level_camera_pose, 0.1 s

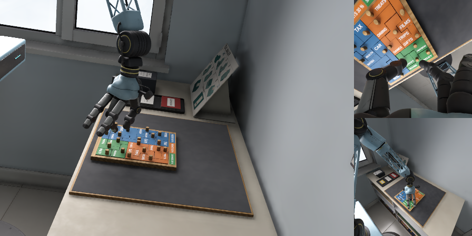R -98 589 1255, -4 100 -5, -62 -6 -78, 30, tips 0 -28 176, 30 122 159, 0 26 178, -30 125 157. Base. Camera 706, 6 39 92, 99 -15 0
R475647564496600495438494422030t500500500i500500500m500500500r500500500 B500500500

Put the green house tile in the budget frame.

R485636565495600495438493422051t500488500i500504496m500512500
